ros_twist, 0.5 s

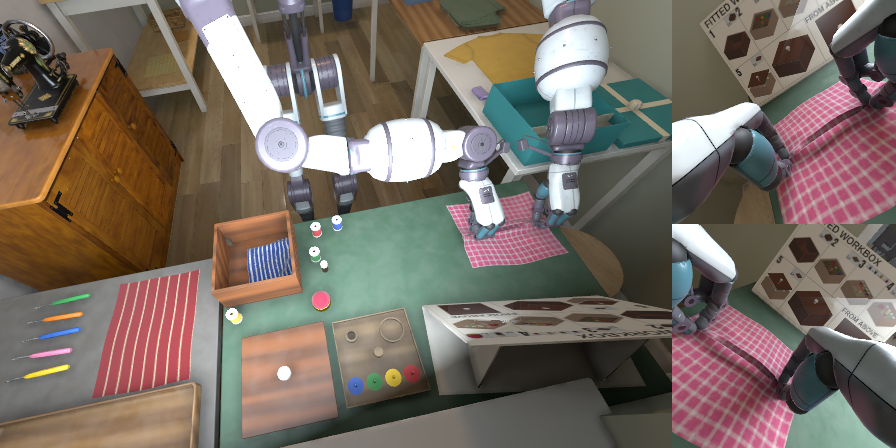R 557 380 17, 1 0 -100, 100 4 1, 0, tips 23 49 149, 25 67 151, 9 54 84. L 560 564 17, 0 0 -100, -100 9 0, 0, tips 23 -48 149, 25 -67 151, 9 -54 84. Base. Camera 939 -33 745, -56 5 -83, 18 98 -7

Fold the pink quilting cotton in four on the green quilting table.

right_twist: {linear: {x: 0.000, y: 0.000, z: 0.000}, angular: {x: 0.00, y: 0.00, z: 0.00}}
right_gripper: {position: 0.000}
right_thumb: {thumb_x: -0.001, thumb_y: 0.006, thumb_z: 0.000}
right_index: {index_x: -0.001, index_y: -0.005, index_z: 0.001}
right_middle: {middle_x: 0.000, middle_y: 0.002, middle_z: -0.002}
left_twist: {linear: {x: -0.001, y: 0.001, z: -0.001}, angular: {x: 0.00, y: 0.00, z: 0.00}}
left_gripper: {position: 0.000}
left_thumb: {thumb_x: -0.001, thumb_y: -0.011, thumb_z: 0.000}
left_index: {index_x: 0.001, index_y: 0.011, index_z: 0.001}
left_middle: {middle_x: 0.000, middle_y: -0.002, middle_z: -0.006}
cmd_vel: {linear: {x: 0.000, y: 0.000}, angular: {z: 0.000}}
